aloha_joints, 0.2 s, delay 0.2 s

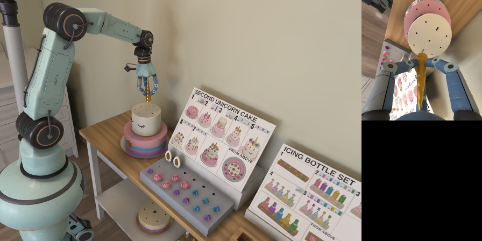R joints -24 13 97 -10 64 6, 454 163 280, 9 -9 -99, 93 37 5, 17, tips 0 -17 145, 14 8 145, -14 8 145. Torso joints 312. Base. Camera 62 -872 845, 41 73 -54, 89 -44 8
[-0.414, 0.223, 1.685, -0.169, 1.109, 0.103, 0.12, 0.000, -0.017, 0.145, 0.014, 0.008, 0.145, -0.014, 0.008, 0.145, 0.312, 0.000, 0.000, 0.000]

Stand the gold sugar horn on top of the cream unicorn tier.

[-0.469, 0.277, 1.661, -0.170, 1.086, 0.158, 0.01, 0.000, -0.013, 0.143, 0.005, 0.005, 0.141, -0.005, 0.004, 0.141, 0.312, 0.000, 0.000, 0.000]
